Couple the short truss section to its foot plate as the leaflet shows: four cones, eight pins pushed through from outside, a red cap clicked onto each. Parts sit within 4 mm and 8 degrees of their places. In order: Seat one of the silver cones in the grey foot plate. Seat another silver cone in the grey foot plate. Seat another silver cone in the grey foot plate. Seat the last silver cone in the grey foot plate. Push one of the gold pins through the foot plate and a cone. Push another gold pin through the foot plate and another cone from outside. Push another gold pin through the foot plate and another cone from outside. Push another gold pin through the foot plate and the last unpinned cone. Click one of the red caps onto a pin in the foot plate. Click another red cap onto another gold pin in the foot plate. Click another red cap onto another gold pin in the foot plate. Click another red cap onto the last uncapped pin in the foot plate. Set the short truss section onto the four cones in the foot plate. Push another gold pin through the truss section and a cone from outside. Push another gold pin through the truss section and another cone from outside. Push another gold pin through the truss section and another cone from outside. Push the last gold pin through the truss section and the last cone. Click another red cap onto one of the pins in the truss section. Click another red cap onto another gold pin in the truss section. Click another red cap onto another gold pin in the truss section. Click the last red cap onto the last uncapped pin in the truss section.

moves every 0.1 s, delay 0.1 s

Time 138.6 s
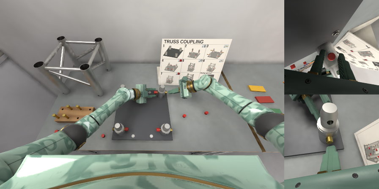C557 R542649350429568519501474596007e602586275 L518650349582543537500436577031e435604271 E500557

R516494501500501499540 L485494495500501500521
R519486503499502498515 L484491492501501501500
R519472507499504497500 L491485487502501501500
R520458512499507495500 L503475479504502501500
R519447515499510493500 L516465472508503501500
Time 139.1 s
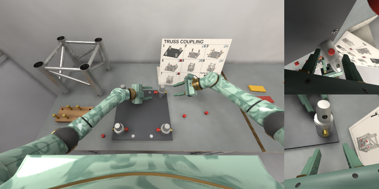C557 R552638353434572523506475597052e610579274 L513643344582544536502434575052e425606267 E500557

R518442516499512492500 L526459468511505501500
R518441516499513491500 L531458469511506505500
R518441517499514491500 L534459472509505511500
R518442518499514492500 L529463478506503512500
R519442517500514492500 L522467483504502509500
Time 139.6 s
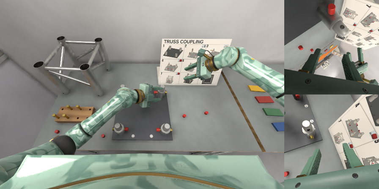C557 R560610361451580534523474594052e618562277 L527624330580547537516424563052e431609262 E500557

R520442517501514492500 L516474487503502505500
R520443516501512493500 L510482491
R518447514500510495500 L505490495
R515457511500506497500 L502496498
R511468509500503498500
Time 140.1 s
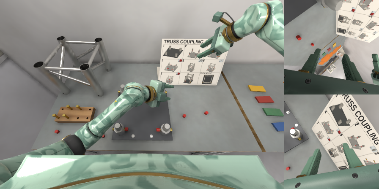C557 R571579370470585543540470587052e618548282 L533614325578551537522423560052e436608263 E500557

R507478506
R503488503
hold
hold
hold
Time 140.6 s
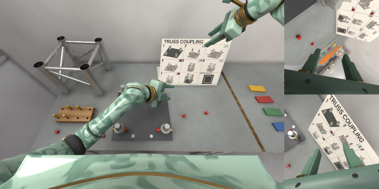C557 R573573372471585544540469586052e618545284 L533614325578551537522423560052e436608263 E500557

B501502504
B502508515
B503516531
R496499500 B504524547
B504531559
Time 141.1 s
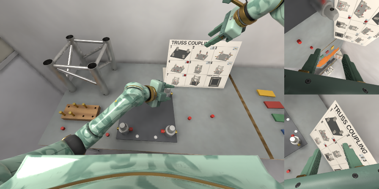C557 R573573372471585544540470586052e620545281 L533614325578551537522423560052e439608264 E500557

B505534566
B505535569
B505535568
B504531560
B504525548
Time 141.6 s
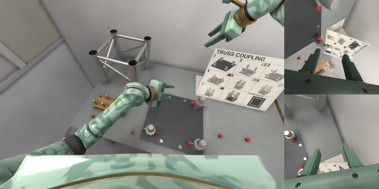C557 R574573372471585543540470586052e618545283 L533614325578551537522423560052e437608263 E500557

B503517534
B502509517
B502505511
B506508520
B510515536
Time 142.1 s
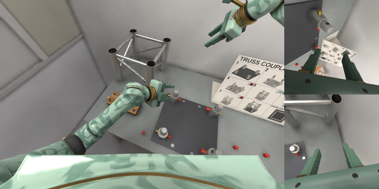C557 R573573372471585544541469586052e616545284 L533613325578551537522423559052e435609264 E500557

B513522551
R495499502500500499500 B516527562
B517529568
R500499499 B517529568
B517528566
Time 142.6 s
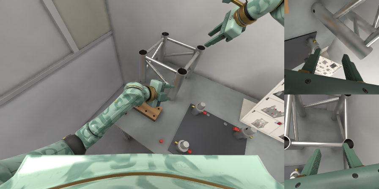C557 R573573372472585544540469586052e620545280 L533614325578551537522423560052e439608264 E500557

B515524558
B512520547
B508513531
B504506513
hold
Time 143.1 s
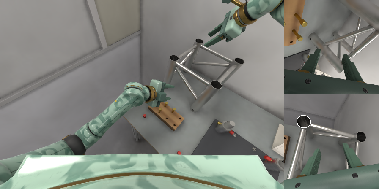C557 R574573372472585544540469586052e618545283 L534614325578550537522423560052e437608263 E500557

hold
hold
hold
hold
hold
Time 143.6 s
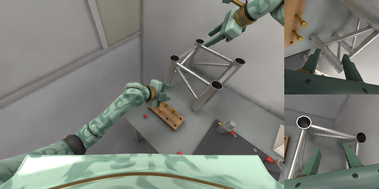C557 R574573372472585544540469586052e618545284 L533614325578551537522423560052e436608263 E500557

R507505502500501499500 L497504497
R514511506499504498500 L492507496501501500500
R525520511498511493500 L487504498502503499500
R535527515498518488500 L483496501502506498500
R542530517499525485500 L483487505503512495500
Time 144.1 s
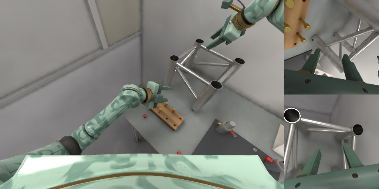C557 R583581376486588545549467580052e616546285 L528615324580549535523421557052e430608263 E500557

R543530517500528483500 L486478509503517492500
R539527515501524485500 L489473512503519490500
R532522512501517489500 L492471513504518490500
R524517508501510493500 L496466518505514493500
R515510505 L501463524506508497500
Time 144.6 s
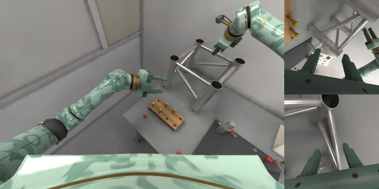C557 R602595384522587543566454559052e611548290 L523599332593534511527414543052e419597279 E500557

R507505502 L509470527507498506500
L515478529508489513500
L524487526507485516500e529483524
R500499500 L532494524506483517500
L540503518506486514500
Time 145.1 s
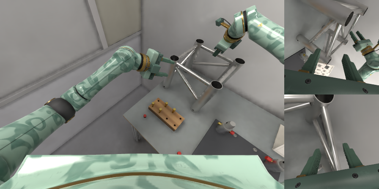C557 R603596384523587544566453559052e611549290 L533591346581551530538416539052e431587292 E500557

L546509510505490510500
R500499499 L542514499503495506500
L533516492
L523514489
L516512489501499500500
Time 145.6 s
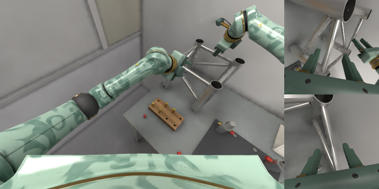C557 R603596384523587544566453559052e611549290 L552598346572557539543418538052e451586292 E500557

L508506493
hold
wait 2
L500500499
hold
R499499500
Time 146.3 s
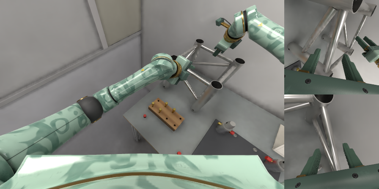C557 R603596384523587544566453559052e611549290 L554600344572556540543418538052e453587291 E500557

hold
hold
hold
Re501493501
Re502486501
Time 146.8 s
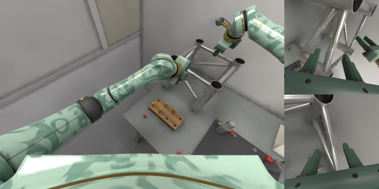C557 R603596384523587544566453559052e611548290 L554600344572556540543418538052e453587291 E500557

Re502481502
Re501481502
Re501481501
Re500481501
Re498481503
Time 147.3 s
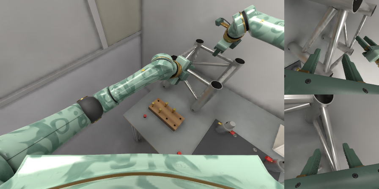C557 R603596384523587544566453559052e611538291 L554600344572556540543418538052e453587291 E500557

R499499500e497481502
Re496482503
hold
hold
hold
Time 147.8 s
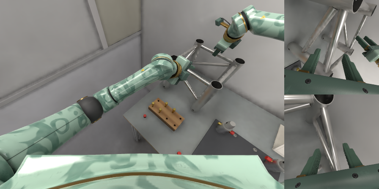C557 R603596385523587544566453559052e610532292 L554600344572556540543418538052e453587291 E500557

R501501500 L501500500
R502506502 L505504504
R504512506 L511508508500500501500
R507520510 L518513512
R508525513500500500500 L522517514
R507524511 L522516512
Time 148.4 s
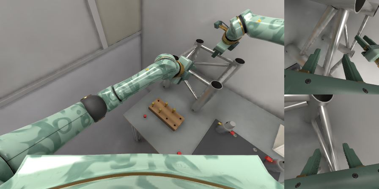C557 R606604389523587543566454559052e606537295 L561605349572557540544419538052e460584291 E500557

R505519509 L517513509
R503512506 L512509506
R502507504 L507505504
R501503502 L503502502
R500501500
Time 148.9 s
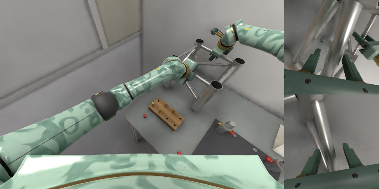C557 R608611392523587543566454559052e601542298 L567610353572557540544418538052e468580291 E500557

hold
L500499499
hold
R500499500500500500460 L500500499499500500460
R500499500500500500460 L500500499499500500460
R499499499500500500460 L500499499500500500460
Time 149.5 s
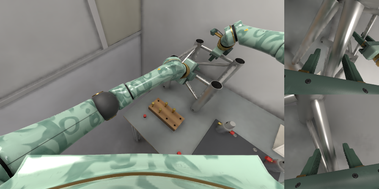C557 R608611392523587543566454559019e601542298 L567610353572557540544419538019e468580291 E500557

L499501499500500501481
R500499499
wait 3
R500494500 L499496499
R500488500 L499490499
R500476500 L499477499
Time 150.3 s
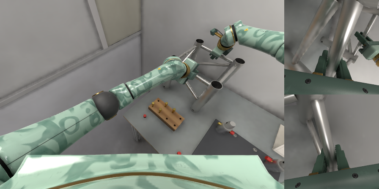C557 R607610391523587543566454559020e602541298 L567609352571558540544419538019e467579291 E500557

R499464498 L499466498e497490508
R499455498 L499457497e497487510
R499450498 L498452497e498486510
R499448499 L498450497e499483510
R499449498501501500500 L498451497e495477515
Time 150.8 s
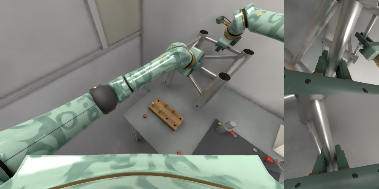C557 R607590391523587543566454559020e604531296 L567588352571558540545419539019e467573295 E500557

R497456495 L495459494501501499500e491480515
R494464489501503500500 L490466491501503499500e487488511
R494474475501511500500 L480476488501511499500
R493482459501518501500 L471484485501518499500
R489489447500522501500 L464492482500522500500
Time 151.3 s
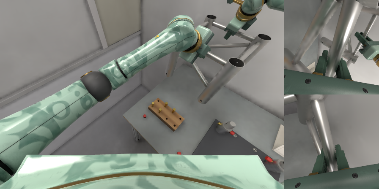C557 R605576384528587541572453551020e610521289 L561575349575558532548419533020e457568302 E500557

R485493441500523501500e517483478 L462495481500522500500
R482495440499523501500e512485482 L463497481500522500500
R479496438499523501500e509488485 L464498481500522500500
R476496437499523501500e506489488 L466498482500521500500
R475496438499522501500e503489491 L468498483500521500500
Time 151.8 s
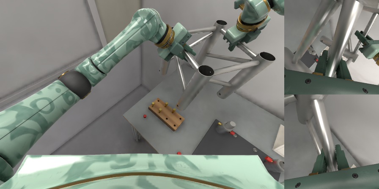C557 R597574354542587527586453517020e617514280 L543573339582557498557419510020e441570303 E500557

R474496442499521501500e500490495 L472498484500519500500
R476496450499518501500e498491498 L476498487500516500500
R482496463499513501500 L484499491500512500500
R488496476499508501500 L491499494500507500500
R493497488499504501500 L496499497
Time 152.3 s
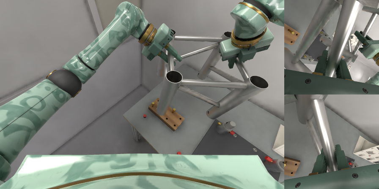C557 R587574329548587512588453489020e617511279 L531573333578557473557418493020e437568304 E500557

L498499499501500501500
hold
hold
B500500499
B497499490
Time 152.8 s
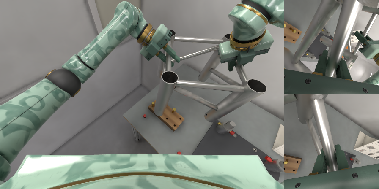C557 R586574328548587511587453488020e617511279 L530573332577557471557418492019e436568304 E500557

B494498477
B492497470
B493498475
hold
B499500496
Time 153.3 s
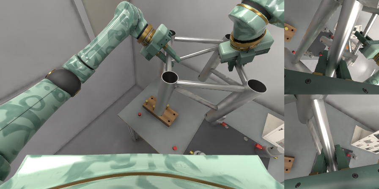C557 R586575328548587511588453488020e616511279 L530573333577557472558419492019e436568305 E500557

L497498502500499500500 B499500498
B499499496
L502497497 B499499494
B498499493
B497499492
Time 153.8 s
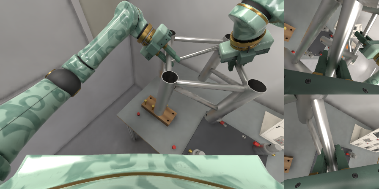C557 R586574328548587511588453488020e616511279 L530573332577557472558419492019e436568304 E500557

R497496499500500500500 B497499490
B497499489
R499496498 B497499487
B497499486
B496499486
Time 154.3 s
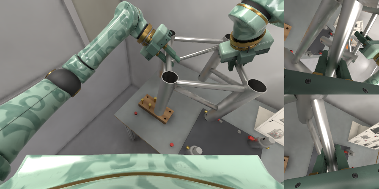C557 R586574328548587511587453488020e616511279 L530573332577557472557418492019e436568304 E500557

B495498485
B496498484
B496499483
B495499482
B495498482
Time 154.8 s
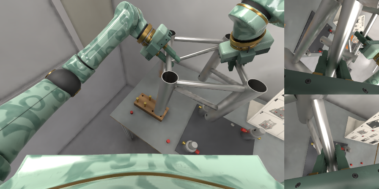C557 R586574328548587511587453488020e617511278 L530574332577557472557418492019e436568304 E500557

B495498482
B495498482
B495498482
B495498482
B495499482
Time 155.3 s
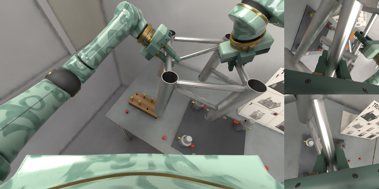C557 R586574328548587511587453488020e617511279 L530573332577557472557418492019e437568304 E500557

B495499483
B496498483
B496498484
B496499485
B496499486
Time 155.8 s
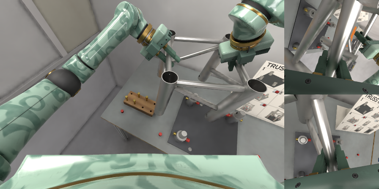C557 R586574328548587511587453488020e616511279 L530574332577557472557418492019e436568304 E500557

B496499487
B497499489
B497499490
B498499491
B498499492
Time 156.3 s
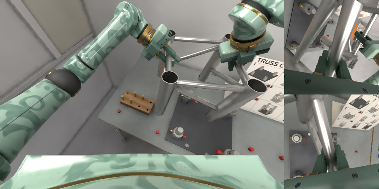C557 R586574328548587511587453488020e616511279 L530573332577557472557418492019e436568304 E500557

B498499494
B499499495
B499500497
hold
hold
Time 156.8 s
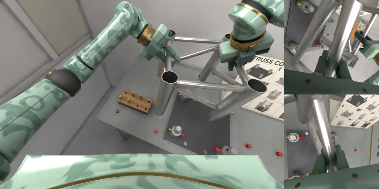C557 R586574328548587511587453488020e617511279 L530573332577557472557418492019e437568304 E500557

hold
hold
R499497498500500500500 L499497499500500500500
hold
hold
hold
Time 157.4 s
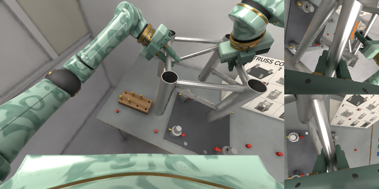C557 R586574328548587510587453488020e616511279 L530573332577557471557418492019e437568304 E500557

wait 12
B498497493
B494490478
B490481460
B487475447
B484473440
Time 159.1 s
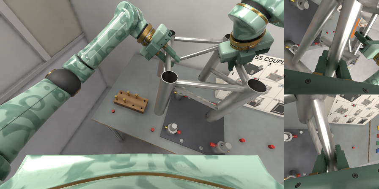C557 R586574328548587510587453488020e617511279 L530573332577557471557418492019e437568304 E500557

B485474442
B488478452
B492486469
hold
hold
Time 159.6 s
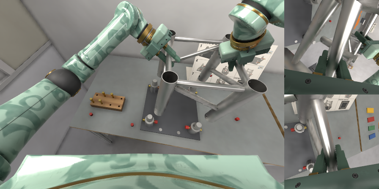C557 R586575328548587511588453488020e615511279 L530573332577557471558419492019e436568305 E500557

hold
hold
hold
hold
hold
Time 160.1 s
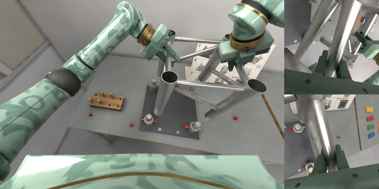C557 R586574328548587510587453488020e616511279 L530573332577557471557419492019e436568304 E500557

R491497496 L491498497
R485498492500501500500 L485499495500501500500
R480499490 L480500493
R478500490500501500500 L478501493500501500500
R480502491499501500500 L480503493500501500500
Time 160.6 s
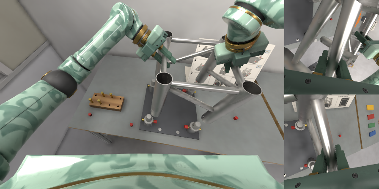C557 R579575325549587509587453486020e613510283 L523574330577557470557418491019e430570303 E500557

R483503492 L483504495
R490507494 L490508496500501500500
R496511496 L496511498
R499512498 L500512499
R500510498 L500510499
